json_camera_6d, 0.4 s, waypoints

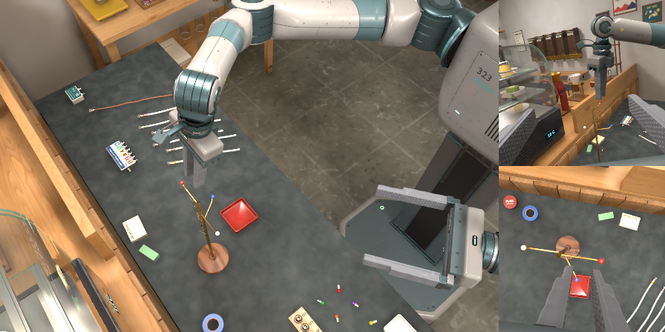R -124 23 957, -12 60 79, -61 -67 42, 25. L 225 103 744, -94 -21 25, 31 -80 51, 128. Camera 1221, -3 -54 -84
{"right": {"position": [-0.124, 0.023, 0.957], "rotation": [-0.784, 0.432, -0.446, -0.609, -0.674, 0.418], "gripper": 0.025}, "left": {"position": [0.225, 0.103, 0.744], "rotation": [-0.094, -0.556, -0.826, 0.313, -0.804, 0.506], "gripper": 0.128}}

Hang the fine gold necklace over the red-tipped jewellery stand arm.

{"right": {"position": [-0.086, -0.001, 0.960], "rotation": [-0.704, 0.231, -0.672, -0.604, -0.694, 0.393], "gripper": 0.033}, "left": {"position": [0.224, 0.102, 0.744], "rotation": [-0.093, -0.556, -0.826, 0.312, -0.804, 0.506], "gripper": 0.128}}
